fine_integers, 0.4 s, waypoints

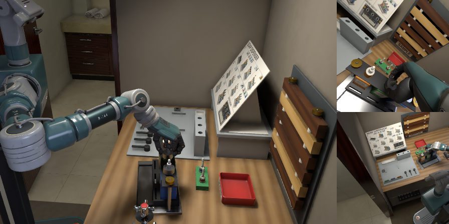R 542 -316 154, 0 1 -100, 99 -13 -1, 27, tips 16 27 124, 25 69 125, 7 71 125, -10 41 58, -22 41 53. Base. Camera 374 -1135 750, 18 86 -47, 98 -19 2
54165,-31602,15361,-23479,-20703,-79,2732,1575,2746,12372,2456,6867,12543,678,7089,12518,-986,4112,5763,-2163,4082,5254,0,0,0

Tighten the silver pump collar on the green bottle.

54144,-31648,15326,-29289,-11173,-39,2900,1531,2611,12391,2451,7022,12555,664,7212,12539,-996,4087,5798,-2163,4086,5347,-5,-8,-1
